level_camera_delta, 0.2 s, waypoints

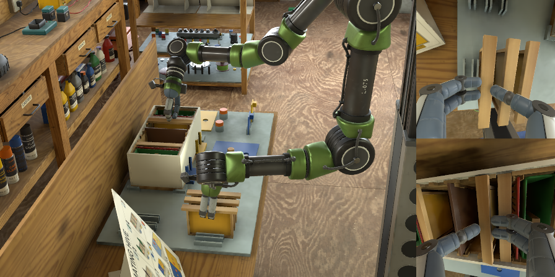R -169 945 1802, -15 97 -18, 15 20 97, 17, tips 0 -17 129, 12 17 131, -12 17 131. L -36 985 1337, -11 98 19, 19 -17 97, 13, tips 0 16 129, 12 -15 131, -12 -15 131. Base. Camera 1089, -2 49 87, 100 4 0

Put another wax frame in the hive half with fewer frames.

R498500492500500500502t500498500i500500500m500501500 L499487500499499500487t500497499i500503498m500502499 B500501500
